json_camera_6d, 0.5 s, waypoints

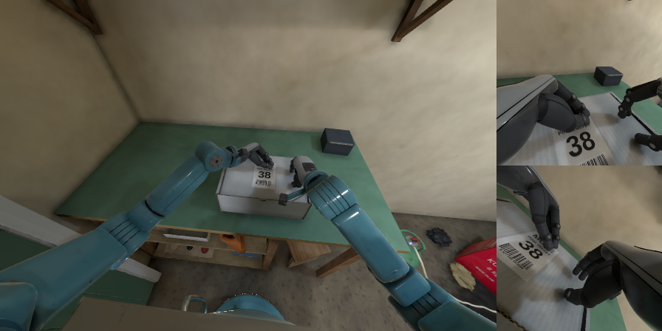R 152 37 548, -1 37 93, 6 -93 37, 28, tips 17 25 124, 21 69 125, 5 69 125. L 74 -2 583, 75 54 37, -21 73 -65, 0, tips 15 -41 124, 22 -50 126, 4 -48 124. Base. Head 6 48. Camera 1365, 0 -67 -74
{"right": {"position": [0.152, 0.037, 0.548], "rotation": [-0.998, -0.059, 0.013, 0.059, -0.926, 0.372], "gripper": 0.028, "thumb": [0.017, 0.025, 0.124], "index": [0.021, 0.069, 0.125], "middle": [0.005, 0.069, 0.125]}, "left": {"position": [0.074, -0.002, 0.583], "rotation": [0.626, -0.411, -0.662, -0.207, 0.732, -0.649], "gripper": 0.000, "thumb": [0.015, -0.041, 0.124], "index": [0.022, -0.050, 0.126], "middle": [0.004, -0.048, 0.124]}, "base": [0.000, 0.000, 0.000], "head": [0.105, 0.837]}

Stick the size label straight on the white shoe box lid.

{"right": {"position": [0.153, 0.040, 0.553], "rotation": [-0.998, -0.056, 0.018, 0.059, -0.926, 0.373], "gripper": 0.030, "thumb": [0.014, 0.023, 0.125], "index": [0.021, 0.069, 0.125], "middle": [0.005, 0.069, 0.125]}, "left": {"position": [0.072, 0.045, 0.548], "rotation": [0.627, -0.413, -0.660, -0.208, 0.729, -0.653], "gripper": 0.000, "thumb": [0.015, -0.044, 0.123], "index": [0.021, -0.048, 0.125], "middle": [0.004, -0.049, 0.125]}, "base": [0.000, 0.000, 0.000], "head": [0.107, 0.838]}
